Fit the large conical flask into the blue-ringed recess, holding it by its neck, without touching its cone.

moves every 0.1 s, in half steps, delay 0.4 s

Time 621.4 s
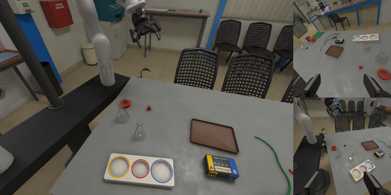C540 R432538296549562561582492443085e350463309 L505554409540558429409534477085e411466442

hold
L491508487502498504500
L474518470507496509500
L461526455511494511500
L456532449513492513500
L456534447513492515500
L454534446513492515500e449520482
L458532449513492513500e455520479
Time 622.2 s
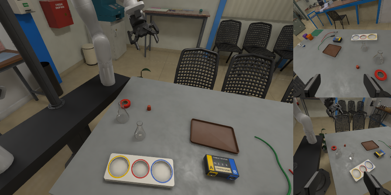C540 R432538296549562561582492443085e350463309 L500558403538563432408530476085e404467440

L458534451513492513500e465516481
L458536451513492515500e475512482
L458536449513492515500e483510481
L460536449511492515500e490508475
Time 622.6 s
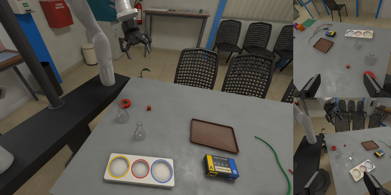C540 R432538296549562561582492443085e350463309 L492565392534572440406522474085e396471438

L460538447511494515500e496508470
L460540447513494515500
L464542447513492515500e497516440
L466546449511492515500e485534407
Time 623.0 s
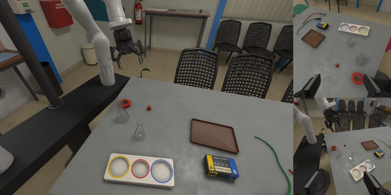C540 R432538296549562561582492443085e350463309 L482574379528582451406513469085e390474432

L470550452511494515500e488542399
L479550460511494515500e506532416
L490548469509494513500e519522433
L497530484e515512461
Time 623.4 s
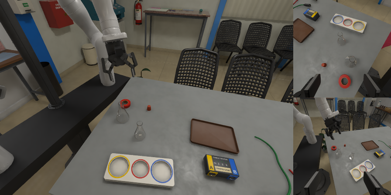C540 R432538296549562561581492443085e350463309 L474584368520590461407506464085e389478418

L498508494e507502488
Le504498500
hold
L500502500
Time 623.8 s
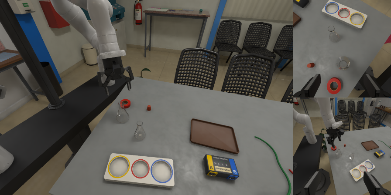C540 R432538296549562561582492443085e350463309 L471593361514594468408501461085e390484404

L503522492
L505544484500500500470
L505546482
L505538486
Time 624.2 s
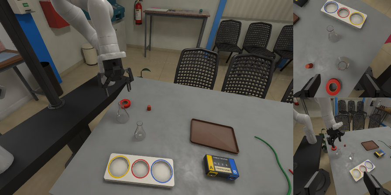C540 R432538296549562561582492443085e350463309 L471593361514593467408500461085e390484403

L505526490
L504516494
L500508496
L500504498
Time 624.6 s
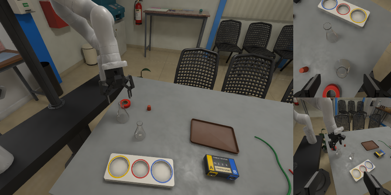C540 R432538296549562561582492443085e350463309 L472603357514594467408500461075e394487395

hold
L500500502500500500460
L500500500500500502460
L500500500500500502460
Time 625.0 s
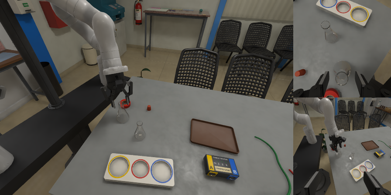C540 R432538296549562561582492443085e350463309 L472605356514593467408500461055e395489392

hold
hold
L500500500500500498460
L500500500500500498469
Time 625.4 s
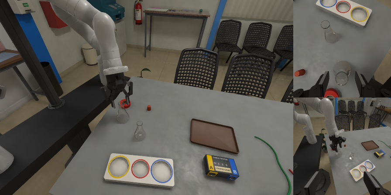C540 R432538296549562561582492443085e350463309 L472605357513594467408500461055e396488392

L500500500500500500500
hold
hold
L497482492
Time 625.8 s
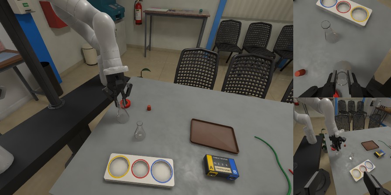C540 R432538296549562561582492443085e350463309 L472605357514593467408500461022e395489392

L496464480e490488525
L495458456500498500500e494486526
L495462435e499492512
L498466420502498500500e501506492
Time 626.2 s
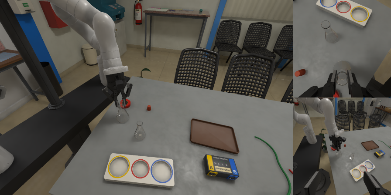C540 R432538296549562561582492443085e350463309 L472604356514593467408500461022e395488393

L505474410500498500500e504518470
L513482409498498500500e502538446
L521486409498498500500e509544438
L533490410498498500500
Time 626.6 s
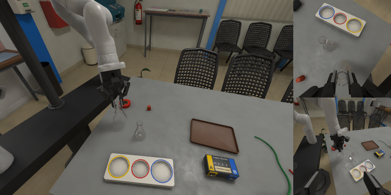C540 R432538296549562561582492443085e350463309 L471595343514594468408500460022e394487395

L542494415498498500500
L552498420498498500500
L560500424498496500500
L567502433
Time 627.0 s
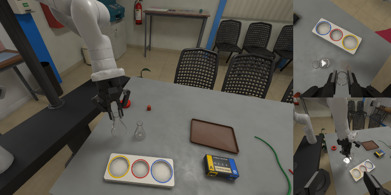C540 R432538296549562561582492443085e350463309 L476592323515594468409500458022e396496383

L575502439498498500500
L582506448
L586510456498498500500
L581512466
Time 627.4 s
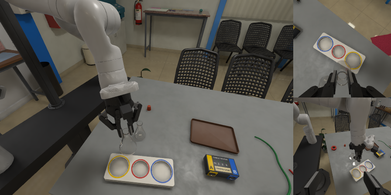C540 R432538296549562561582492443085e350463309 L488592306516594469410501456022e408505369

L572514475498498500500
L555518486498498500500
L536522495
L518514497
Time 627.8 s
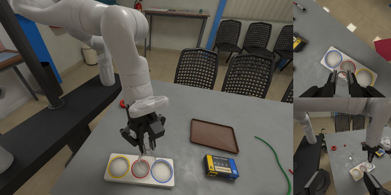C540 R432538296549562561582492443085e350463309 L506594296516594469411500455022e426513360

hold
hold
hold
hold
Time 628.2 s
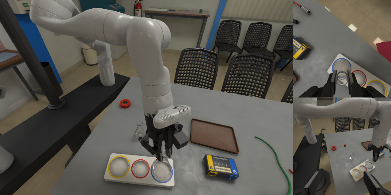C540 R432538296549562561582492443085e350463309 L515598294516594469411500454022e434517358

L500510500
L500522500
L500528500
L500520500
L498512500
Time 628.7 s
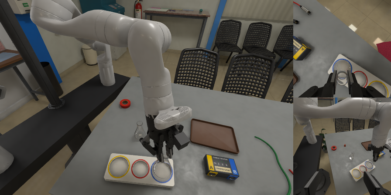C540 R432538296549562561582492443085e350463309 L515598294516593468411500454022e433517358

L498512500
hold
hold
L500502502500498500528
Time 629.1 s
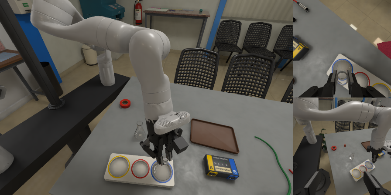C540 R432538296549562561582492443085e350463309 L515603294516593468411500454022e433519357

hold
L500502500
hold
hold
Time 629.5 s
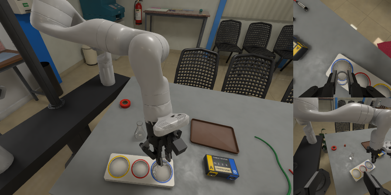C540 R432538296549562561582492443085e350463309 L515604294517593468411500454022e433519356

hold
hold
hold
L500494500500500500535
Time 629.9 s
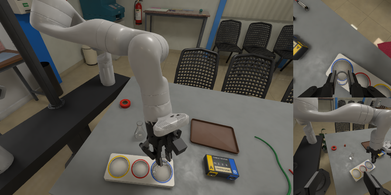C540 R432538296549562561582492443085e350463309 L515604294517593469412500453037e433520356

L500474502
L498448506
L493420512
L487406519
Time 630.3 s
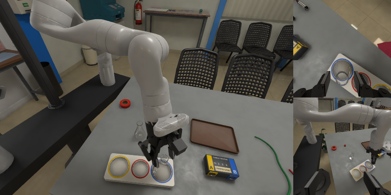C540 R432538296549562561582492443085e350463309 L515604294517593469412500453053e433519356

L488414521
L492436521
L495470514
L498488504
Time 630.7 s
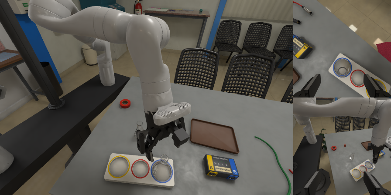C540 R432538296549562561582492443085e350463309 L514591296517593468412500453085e431511361

hold
hold
hold
hold
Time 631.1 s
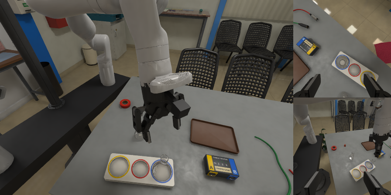C540 R432538296549562561582492443085e350463309 L512579300517593468412500453085e430507364

hold
hold
hold
hold
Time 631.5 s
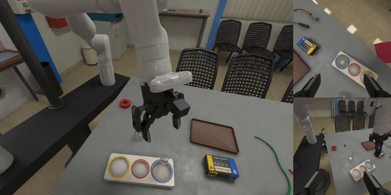C540 R432538296549562561582492443085e350463309 L512579300517593469412500453085e430507364

hold
hold
hold
hold
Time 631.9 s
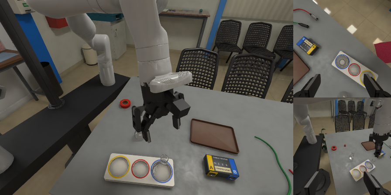C540 R432538296549562561582492443085e350463309 L512579300517593469412500453085e430507364

done
